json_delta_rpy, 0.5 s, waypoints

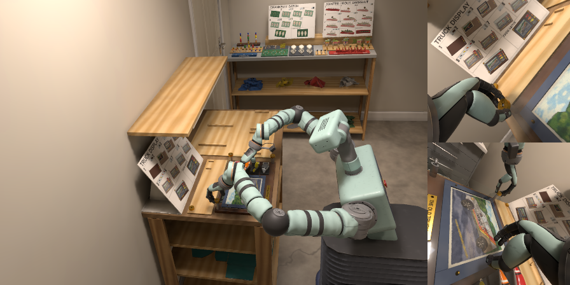R 569 -121 66, 1 0 -100, 77 64 1, 30, tips 13 20 103, 20 63 105, 5 62 105. L 675 96 67, 0 0 -100, -99 11 0, 15, tips 16 -25 104, 19 -55 105, 4 -51 103. Base. Camera 347 1222 1085, 23 -82 -53, -97 -21 -10

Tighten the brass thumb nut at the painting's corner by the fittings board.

{"right": {"position": {"x": 0.5, "y": -0.9, "z": -10.6}, "rotation": {"roll": -0.7, "pitch": 0.6, "yaw": 0.1}, "grip": 0.42, "thumb": {"thumb_x": -0.3, "thumb_y": -3.3, "thumb_z": 0.7}, "index": {"index_x": 0.2, "index_y": -1.3, "index_z": -0.2}, "middle": {"middle_x": 0.2, "middle_y": -0.3, "middle_z": 0.4}}, "left": {"position": {"x": 2.7, "y": 0.5, "z": -1.6}, "rotation": {"roll": -0.2, "pitch": 0.2, "yaw": -13.2}, "grip": 0.00, "thumb": {"thumb_x": -5.0, "thumb_y": -22.0, "thumb_z": -9.0}, "index": {"index_x": -0.7, "index_y": 12.3, "index_z": -3.4}, "middle": {"middle_x": 1.0, "middle_y": 6.0, "middle_z": -2.0}}}
